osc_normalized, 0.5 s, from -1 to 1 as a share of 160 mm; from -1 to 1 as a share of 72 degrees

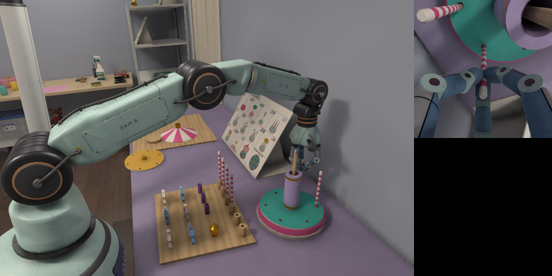R 678 86 147, 1 -1 -100, -60 80 -1, 1, tips 0 -9 145, 8 5 145, -7 4 145. Base. Camera 186 -549 616, 24 87 -42, 96 -29 -5

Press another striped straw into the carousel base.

[0.005, -0.003, 0.048, 0.000, -0.004, 0.000, 0.81, 0.000, -0.148, 0.067, 0.176, 0.099, 0.106, -0.176, 0.103, 0.104, 0.000, 0.000, 0.000]
